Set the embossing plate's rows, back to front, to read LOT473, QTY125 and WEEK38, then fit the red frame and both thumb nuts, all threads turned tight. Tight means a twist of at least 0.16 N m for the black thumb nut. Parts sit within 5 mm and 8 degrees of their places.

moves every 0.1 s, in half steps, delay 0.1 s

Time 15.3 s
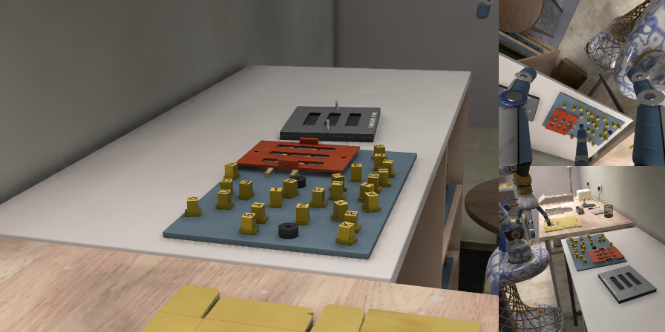C518 R605536543500600499467499406142t500418647i571541647m429541647e646481474

hold
B501497500
B502488500
B504476500
B506464500
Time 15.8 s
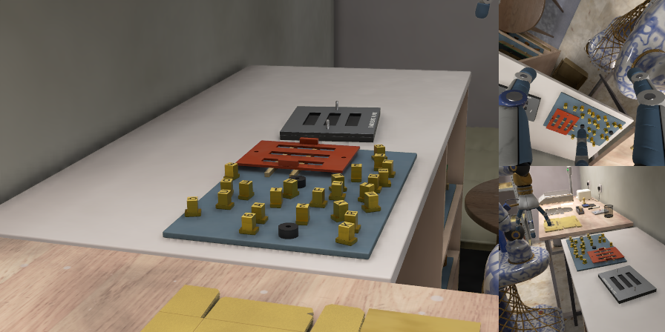C518 R605536545500600500467500406142t500418647i571541647m429541647e646481476

B508455500
B510448499
B510444499
B510443500
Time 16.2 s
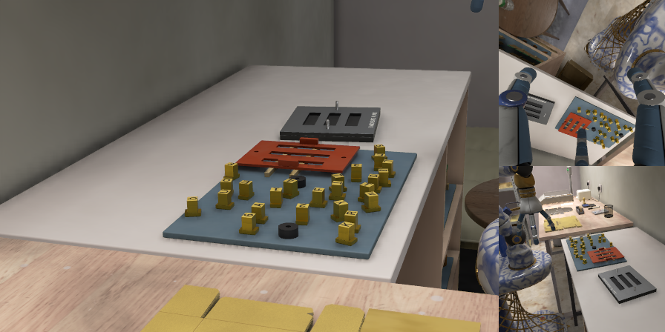C518 R608536565500600500467500406142t500418647i571541647m429541647e649481493

B510445500
B510449500
B508456499
B506464500
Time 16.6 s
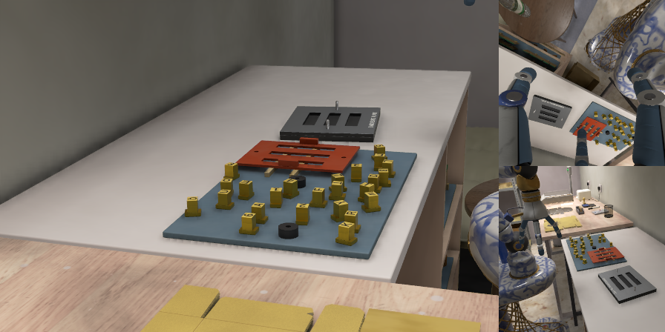C518 R611537588500600499467499406142t500418647i571541647m429541647e653481516

B504476500
B502489500
hold
hold
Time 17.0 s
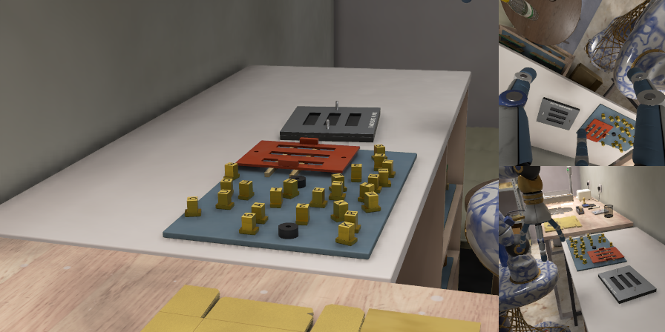C518 R613537596500600499467499406142t500418647i571541647m429541647e654481527

hold
hold
R496500499
R475496495501500498500
R433490487505500494500
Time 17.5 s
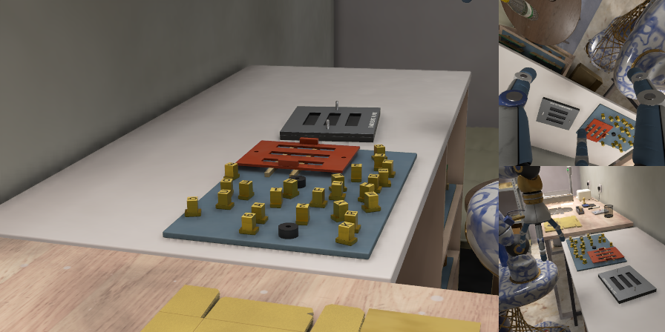C518 R613536596500600499467499406142t500418647i571541647m429541647e654481527

R377488470508500491500
R325496443510498488500
R292516408510496485500
R278542363508496484500
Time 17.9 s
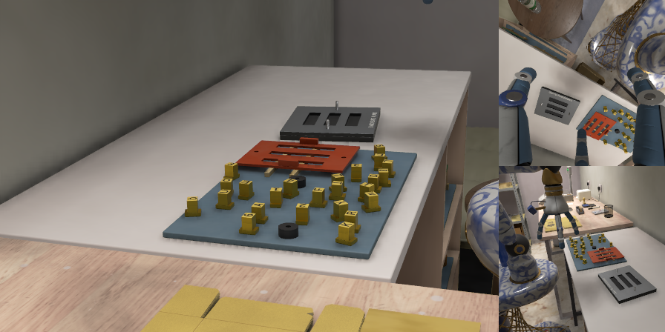C518 R590535590507600505467507406142t500418647i571541647m429541647e641477528

R284574319505496484500
R318598290503494484500
R363614275498496483500
R413616280495498483500e388524460
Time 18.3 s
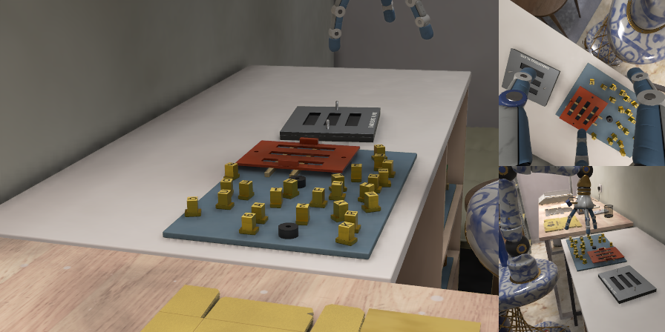C518 R548548557520597511472516405142t500418647i571541647m429541647e611475525

R456606307494500485500e411526466
R486580352494500488500e436522474
R499550403494500492500
R501522457
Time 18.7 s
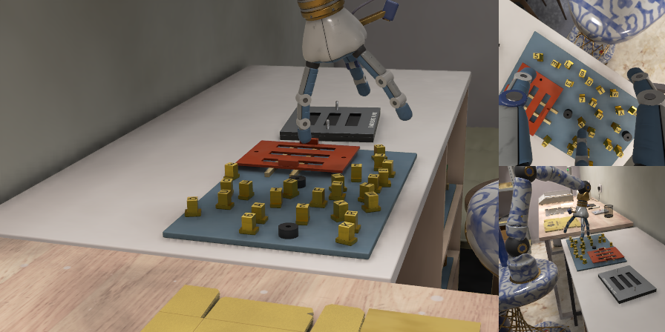C518 R536569518532594510475519405142t500418647i571541647m429541647e591481517

hold
hold
hold
R496500499500500500500
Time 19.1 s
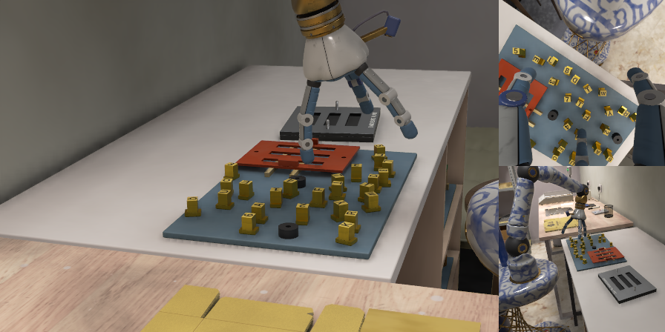C518 R536572512533594508475517405142t500418647i571541647m429541647e589481516

R487500497500498500500
R465500489500494500500
R440498482500490500500
R412500472500486500500
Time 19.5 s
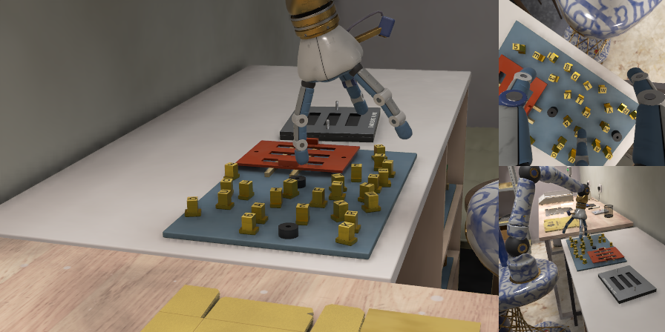C518 R532572511533594509477517404142t500418647i571541647m429541647e586483515

R391502466500482500500
R379502461500478500500
R378502460499478502500
R391504466499482502500
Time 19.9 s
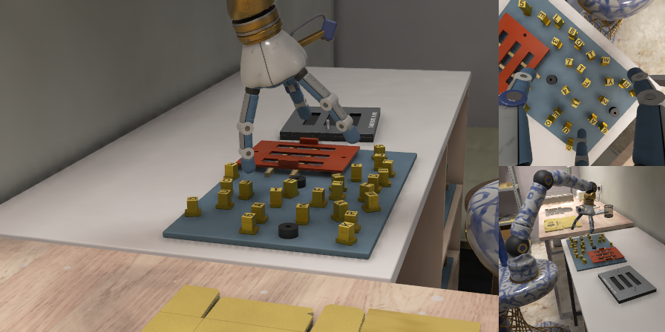C518 R512572505533594513489517402142t500418647i571541647m429541647e569494511

R413510473499486502500
R440516482500490503500
R466520491500494503500
R488516496
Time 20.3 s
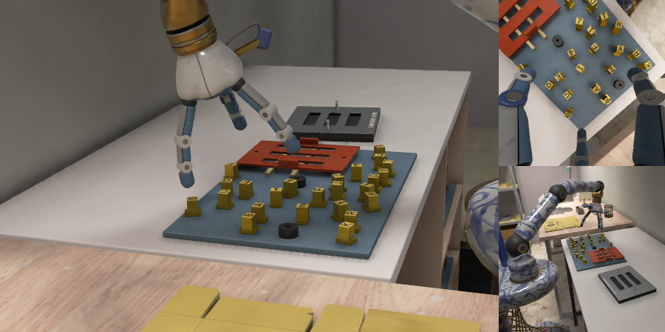C518 R493574499531594516500517401142t500418647i571541647m429541647e553512507

R496510499
R498504499
hold
hold
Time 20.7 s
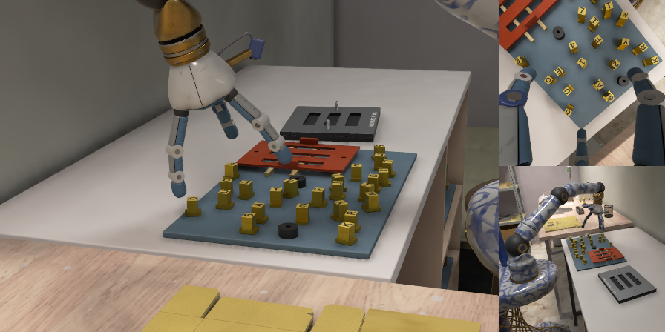C518 R491576499530594517501517401142t500418647i571541647m429541647e552515506

hold
hold
R505498504499498502500t500505500i495497500m505497500
R515498510499494502500t500511500i491495500m509495500
R538498523496486505500t500512500i490494500m510494500
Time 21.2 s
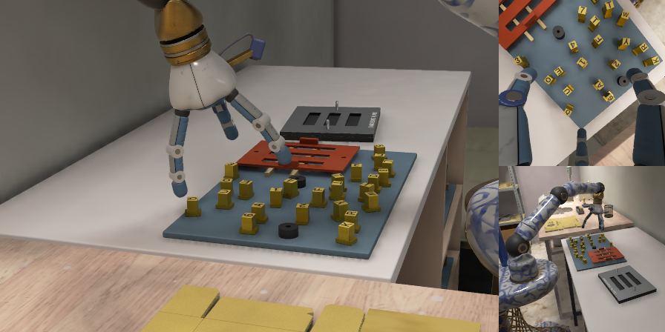C518 R492576499529594516501517401141t500421647i568539647m432539647e552514506

R563498536495478509500t500510500i491495500m509495500
R594496553491470514500t500507500i491495500m509495500
R612496565489464514500t500505500i491495500m509495500
R626498574486460514500t500505500i491495500m509495500
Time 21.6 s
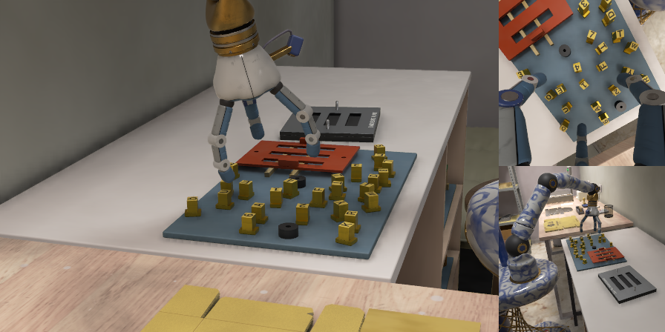C518 R506576508519597516518513402114t500434647i556532647m444532647e567496511

R626498577484458513500t500506500i491495500m509495500
R626500577486458511500t500507500i491495500m509494500
R624504575484458510500t500508500i491494500m509494500
R612514568485462506500t500508500i490494500m510494500
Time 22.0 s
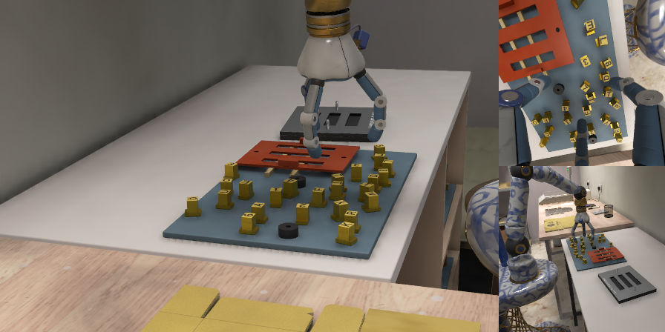C518 R531576523505600509545506411093t500441647i545526647m455526647e597478521

R595526557486470504500t500508500i490494500m510494500
R565536540490478502500t500508500i489494500m511494500
R539536524494486501500t500508500i489494500m511494500
R517526511t500511500i489494500m511494500
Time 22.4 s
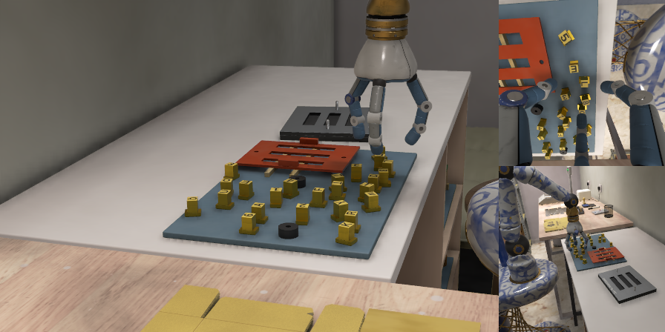C518 R548582533499600500562500422068t500451647i534519647m466519647e616475523

R505516504t500512500i488493500m512494500
Rt500513499i495497499m505497499
Rt500513499i494497499m506497499
Rt500513500
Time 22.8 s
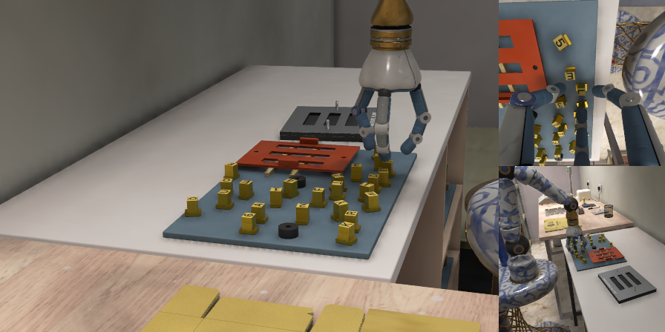C518 R550585534500600500563500422042t500466647i523513647m477513647e615475524

Rt500501500i495497499m504497499
Rt500503498i491495497m509495497
Rt500503500i500500501m500500501
Rt500505499i499499499m501499499
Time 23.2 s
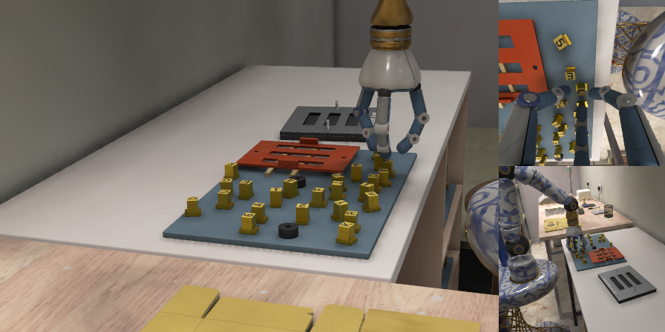C518 R550585534500600500563500422028t500473646i516510645m483510645e615475524

Rt500507498i497498498m503498498
R500504500t500501501i500500501m500500501
R500518500t500505502i499499502m501500502
R502532501t500507502i500500502m500500502
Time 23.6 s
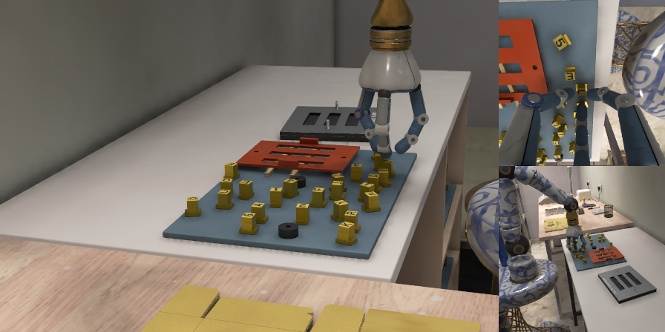C518 R550586534500600500563500422023t500478646i516509645m484509645e614475524

R502532501t500505500i497498500m503498500
R499522502t500505500i496498500m504498500
R500512500t500502499i497498499m503498499
Rt500505497i494496497m506497497
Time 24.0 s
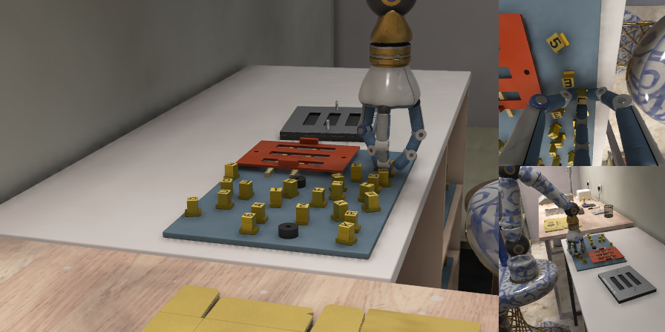C518 R549591534500600500563500422016t500484647i514509647m486508646e610475524

Ri495497497m504498498
Rt500504498i496497497m503498498
Rt500504498i495496497m503498498
hold
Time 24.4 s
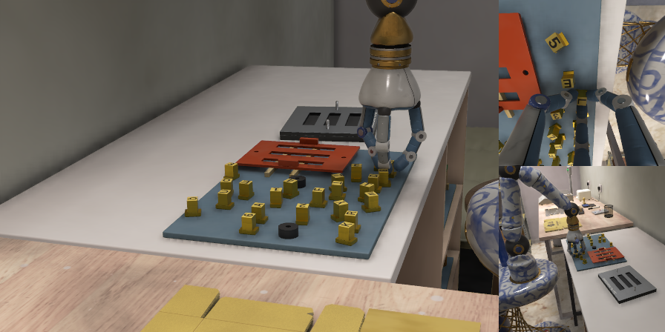C518 R550592534500600500563500422013t500485646i513508646m488507645e610475524

hold
R500490500
R499478502
R499458502502502501500
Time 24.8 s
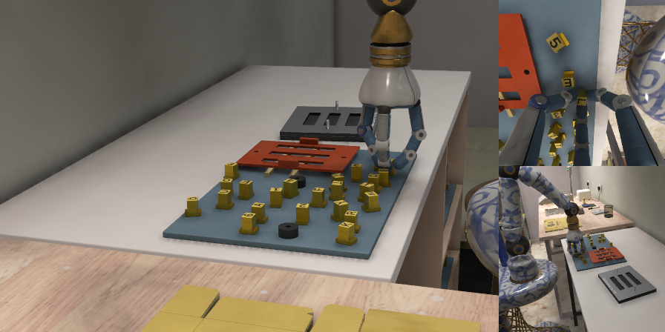C518 R550590534500600500563500422013t500485646i513508645m489507645e610475524

R498444506500508500500
R493446518500522500500i496495497
R489464532500536500500t500505498i495494497m504498498
R482482547500554500500t500506497i494494496m505497497
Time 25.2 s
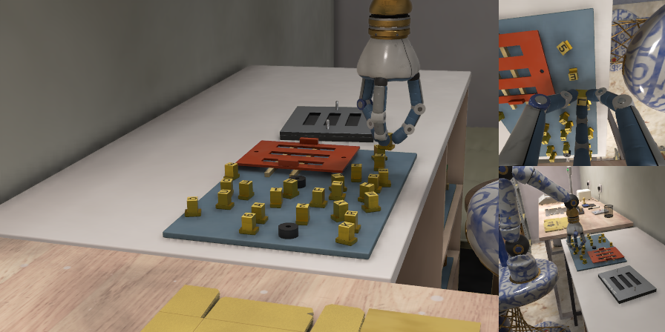C518 R549580536500600500554500416013t500485646i513508645m489507644e616475523

R479494560500568500500t500507497i492493496m506497497
R477500566500576500500m505497497
R476500571500580500500
R474500569500580500500
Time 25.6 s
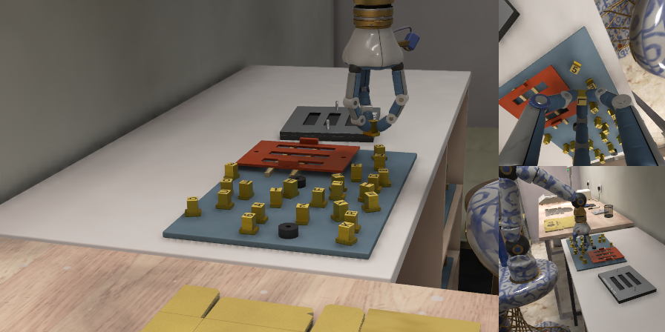C518 R544579549500600500508500400012t500485646i513507646m489506644e612475525

R476500571500580500500
R477500569500580500500
R477500569500580500500
R474500569503580500500
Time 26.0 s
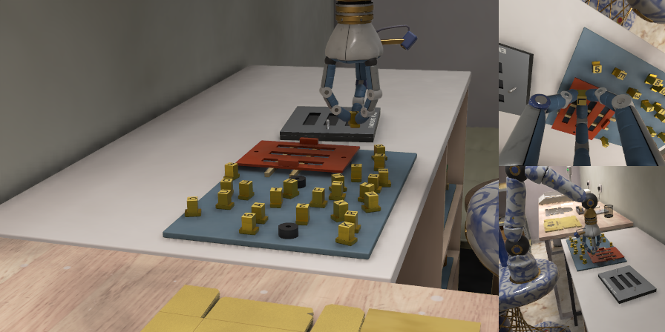C518 R540579563500600499453499412012t500485646i513507646m489506644e603477529

R474500569503580500500e453516513
R476498568502580501500
R477498569502580501500
R478500572500580500500
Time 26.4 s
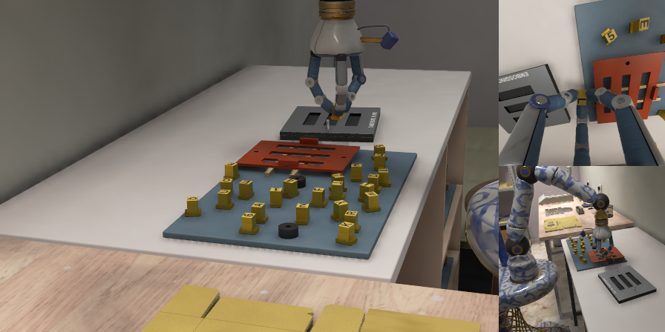C518 R534579578500600500412500452012t500485646i513507646m489506644e594480533

R476500571500580500500
R474500569502580501500
R476500568502580501500i493492495m504497498
R476500568502580501500
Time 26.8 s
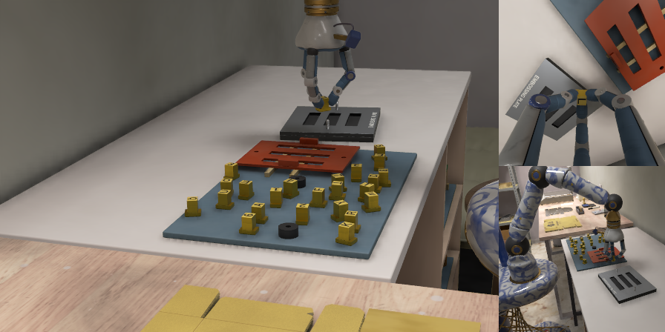C518 R530579592500600500400500508012t500485646i513507646m489506644e584485538

R477502566502578501500
R480504559502568501500
R484508549500556500500
R491516534500538500500
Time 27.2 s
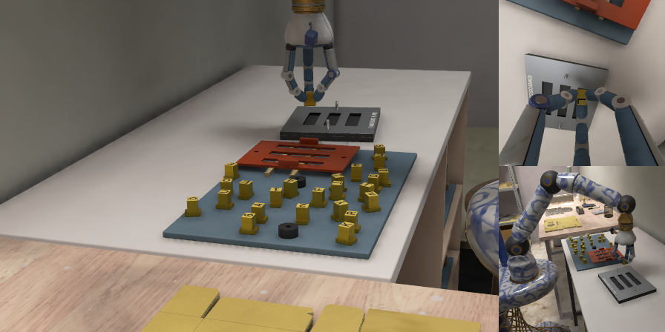C518 R525579605500600500418500557012t500485646i513507646m489506644e575492544

R495522519502522501500
R499516507t500506497i494494496m502498499
R499508502502502501500t500505498i496495497m500499500
R500504500
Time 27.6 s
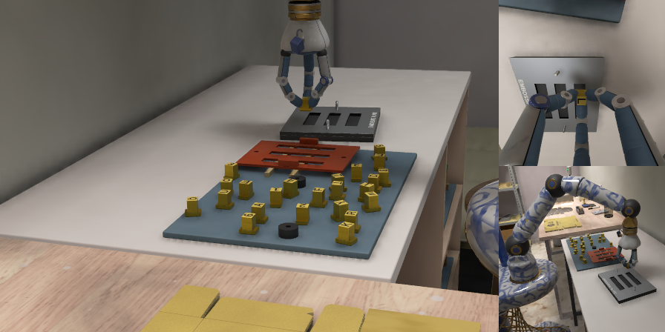C518 R524583609500600500427500568012t500485646i513507646m489506644e571496547

Ri495495497
hold
hold
hold
R505502504496494502500
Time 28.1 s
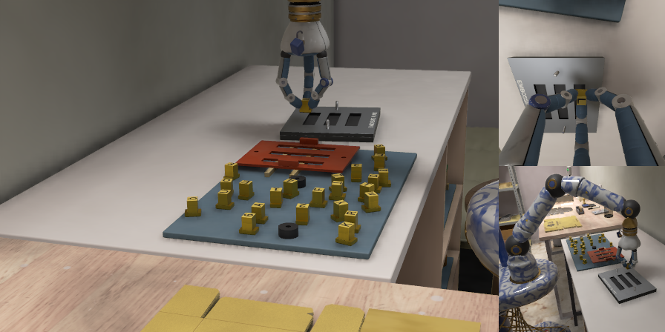C518 R524583609500600500427500568013t500485646i513507646m488506645e571496547

R511506509493488502500
R509510508
R503514503497496500500
R500518500e489510501
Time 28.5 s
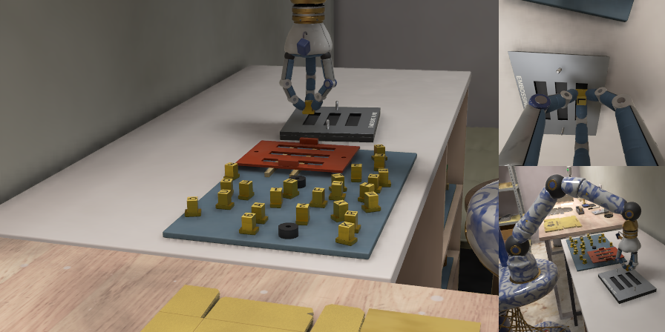C518 R525585610499600497423501564013t500485646i513507646m488506645e571497549

R502520501
R500518500
R498516499
R498516499
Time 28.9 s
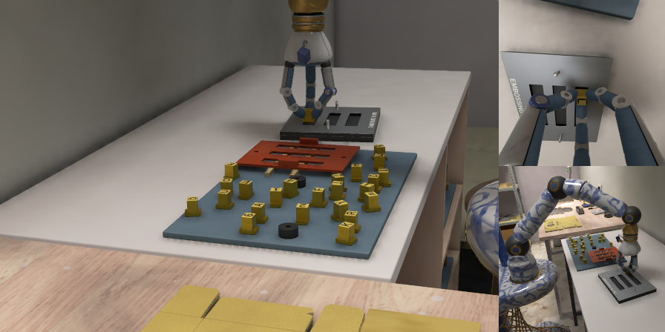C518 R525589610499600497423501564013t500485646i513507646m488506645e570498549

R500512497
R500506497
hold
hold
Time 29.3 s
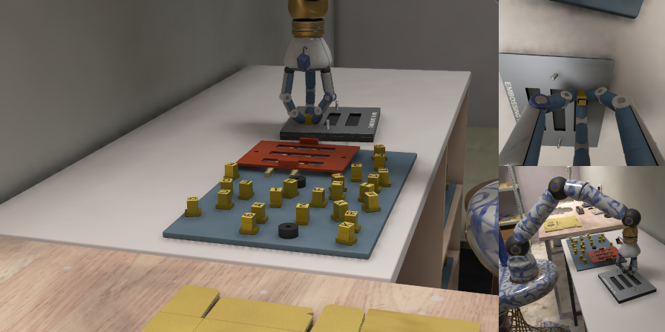C518 R525591610499600497423501564013t500485646i513507646m488506645e569499550

hold
Rt500503499i498497499
Rt500501500i499500500m501500500
Rt500499500i501500500m499501500
Rt500498500i502501500m498501500
Rt500497500m497501500
Ri502501500
Rm498501500
Rt500498500i502501500m498502501
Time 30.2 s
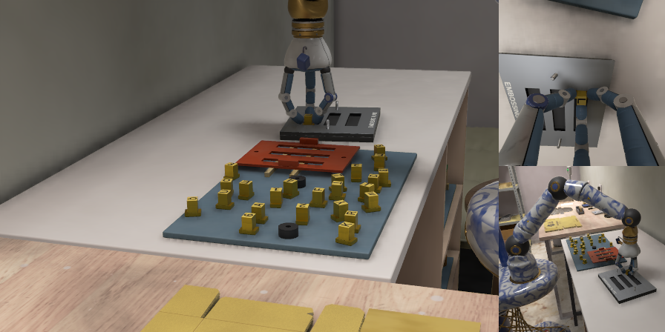C518 R525591610499600497423501564019t500481646i516509646m486508645e569499549

R500494500m497502501
R500486500t500498500
R499468494500498500500i501501501m498502501
R497448487500494500500
R488446467500484500500
